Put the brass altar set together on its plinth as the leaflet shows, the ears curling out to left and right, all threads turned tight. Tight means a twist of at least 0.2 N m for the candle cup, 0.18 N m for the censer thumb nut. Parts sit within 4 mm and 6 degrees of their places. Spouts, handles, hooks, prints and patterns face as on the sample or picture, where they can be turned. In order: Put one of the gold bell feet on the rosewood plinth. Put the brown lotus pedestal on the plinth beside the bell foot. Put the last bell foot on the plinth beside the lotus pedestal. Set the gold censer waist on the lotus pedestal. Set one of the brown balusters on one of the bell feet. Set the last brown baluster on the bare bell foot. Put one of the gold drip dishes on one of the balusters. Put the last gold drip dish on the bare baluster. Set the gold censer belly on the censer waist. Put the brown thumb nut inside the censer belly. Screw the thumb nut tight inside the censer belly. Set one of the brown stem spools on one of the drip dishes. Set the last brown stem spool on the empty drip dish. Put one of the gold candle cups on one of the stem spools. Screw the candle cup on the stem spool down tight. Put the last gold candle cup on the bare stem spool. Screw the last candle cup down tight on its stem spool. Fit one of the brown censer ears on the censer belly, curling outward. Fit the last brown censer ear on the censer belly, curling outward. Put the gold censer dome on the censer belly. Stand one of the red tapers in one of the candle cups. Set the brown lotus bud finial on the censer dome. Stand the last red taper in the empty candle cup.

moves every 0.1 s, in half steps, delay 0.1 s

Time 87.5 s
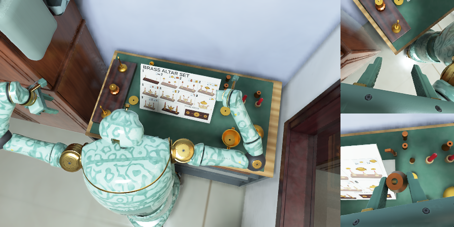C569 R556793389503586551600499494036e584781308 L366759360528595515544501410058e312762325

R394462523500488500500e498472602
R395466525500488500500e488468606
R393468526501488502500e481464608
R393474526501490502500e471466611
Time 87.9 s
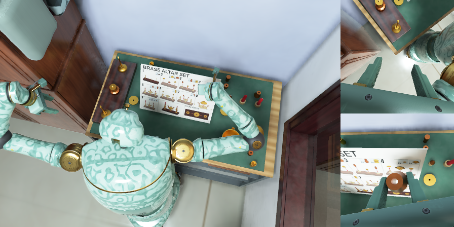C569 R536786394500586551600499502036e583776325 L366759361528595515544501410058e312762325

R393478526501492502500e460464609
R394480528501492502500e449462604
R394482528500492500500e443460598
R393484526500494500500
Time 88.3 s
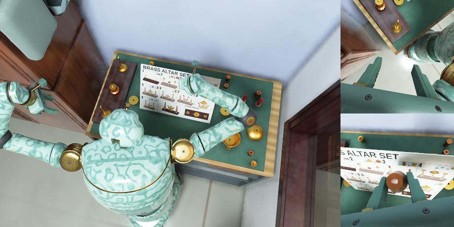C569 R510781400496586550600500509036e571766354 L366759361528595515544501410058e312762325

R394488528502494501500
R394490530502494501500
R394494530
R395496531501496502500
